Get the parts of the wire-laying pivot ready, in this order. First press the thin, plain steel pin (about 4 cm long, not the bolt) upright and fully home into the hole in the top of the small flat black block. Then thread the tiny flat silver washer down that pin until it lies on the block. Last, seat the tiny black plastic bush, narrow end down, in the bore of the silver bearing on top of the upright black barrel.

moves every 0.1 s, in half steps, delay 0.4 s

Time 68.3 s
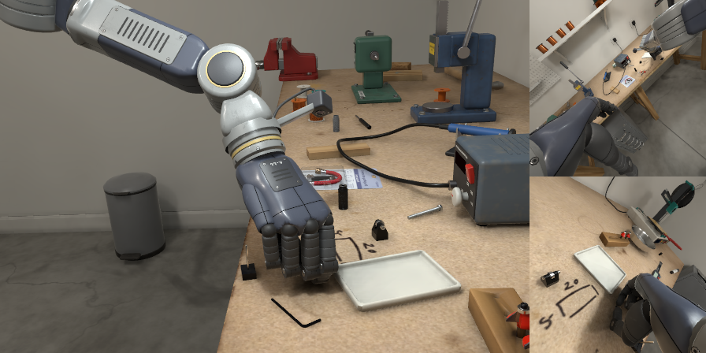C521 R503577370502600496547496412000t517538606i519556608m507543574r490540566l479539559e422497424 L407505497504600492405506531096t515512623i521394624m504394625r487393622l472396602e334515524

hold
Rr500500499l500500499
Ri500499500
R496498501
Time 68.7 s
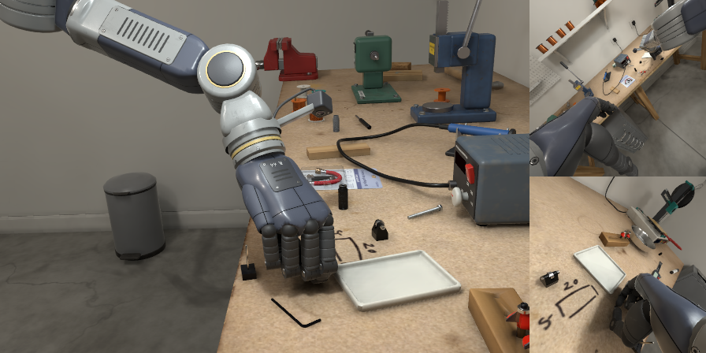C521 R503577370502600496547496412000t517537606i519555607m507543574r490540566l479539559e422497424 L407505496504600492405506531096t515512623i521394624m504394625r487393622l472396602e334515524

R496494501
R497490501
R497486501
R497488501
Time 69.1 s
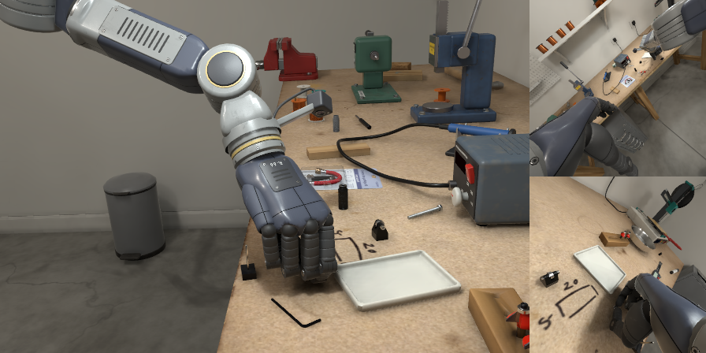C521 R503577370502600496547496412000t517536606i519554608m507543572r490540564l478539558e422497424 L407505496504600492405506531096t515512623i521394624m504394625r487393622l472396602e334515524

hold
R496496499
hold
hold
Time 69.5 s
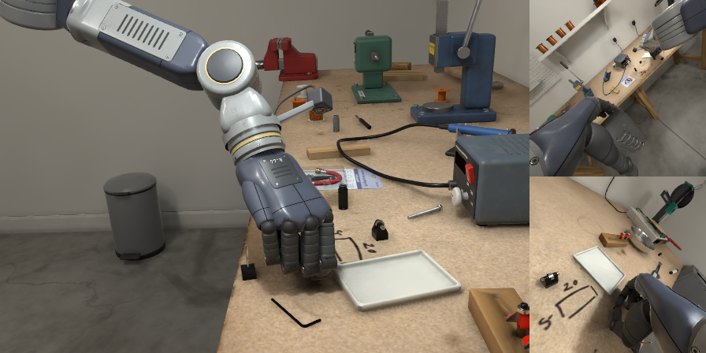C521 R503575370502600496547496412000t517536606i519554608m507543572r490540564l478539558e422496425 L407505497504600492405506531096t515512623i521394624m504394625r487393622l472396602e334515525

hold
hold
hold
R496490501
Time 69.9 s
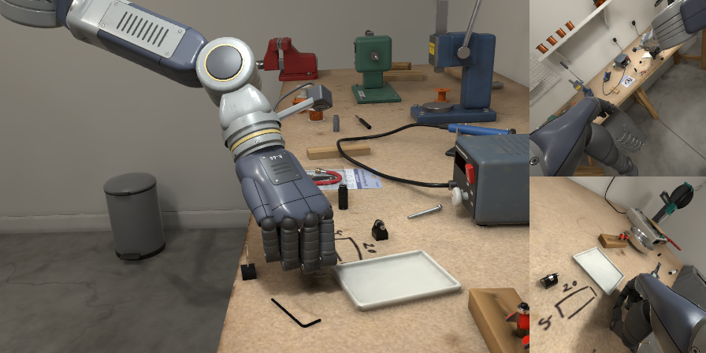C521 R503575370502600496547496412000t517536606i519554608m507543572r490540564l478539558e422495425 L407505496504600492405506531096t515512623i521394624m504394625r487393622l472396602e334515525

R496482501
R497468501
R496458501
R481458500500496500500
R465466502500492500500
R444478501500488500500
R432488501500484500500
